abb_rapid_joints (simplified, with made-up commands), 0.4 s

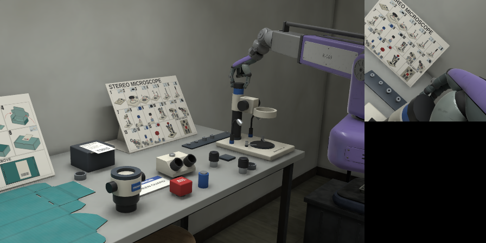R joints 41 94 184 23 -65 -40, 660 -430 263, -1 1 -100, 100 -9 -1, 40, tips 15 19 121, 24 75 123, 7 73 123, -8 30 75, -17 31 66. Torso joints 700. Base. Camera -48 1162 530, 51 -82 -24, -85 -53 3
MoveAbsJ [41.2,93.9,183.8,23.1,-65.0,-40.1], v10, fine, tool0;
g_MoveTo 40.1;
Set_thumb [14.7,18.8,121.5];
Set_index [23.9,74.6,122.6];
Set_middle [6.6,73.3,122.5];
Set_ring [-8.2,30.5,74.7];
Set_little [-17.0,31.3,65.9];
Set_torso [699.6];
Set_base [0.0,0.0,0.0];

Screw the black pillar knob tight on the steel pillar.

MoveAbsJ [31.7,94.0,162.7,-20.5,-62.8,35.4], v500, fine, tool0;
g_MoveTo 24.7;
Set_thumb [15.8,32.4,118.5];
Set_index [22.8,66.5,121.6];
Set_middle [6.3,64.1,120.6];
Set_ring [-8.1,28.8,68.3];
Set_little [-15.7,30.5,59.2];
Set_base [-0.1,0.1,0.0];
